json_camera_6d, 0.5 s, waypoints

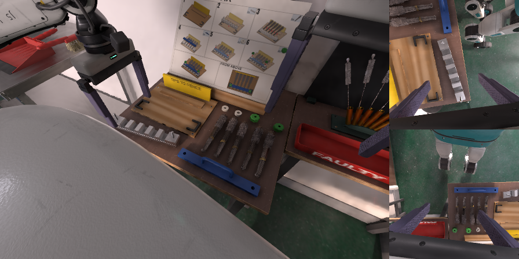R 186 -10 251, 0 62 78, -79 -48 38, 128. L -184 -65 469, 6 65 76, -50 68 -54, 128. Base. Head 38 52. Camera 454, 0 -62 -78
{"right": {"position": [0.186, -0.010, 0.251], "rotation": [-0.616, 0.618, -0.489, -0.788, -0.483, 0.381], "gripper": 0.128}, "left": {"position": [-0.184, -0.065, 0.469], "rotation": [0.863, 0.353, -0.363, -0.503, 0.677, -0.537], "gripper": 0.128}, "base": [0.000, 0.000, 0.000], "head": [0.663, 0.902]}

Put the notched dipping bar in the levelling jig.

{"right": {"position": [0.186, -0.010, 0.251], "rotation": [-0.616, 0.618, -0.489, -0.788, -0.483, 0.381], "gripper": 0.128}, "left": {"position": [-0.169, -0.056, 0.480], "rotation": [0.934, 0.282, -0.220, -0.358, 0.732, -0.580], "gripper": 0.128}, "base": [0.000, 0.000, 0.000], "head": [0.662, 0.902]}
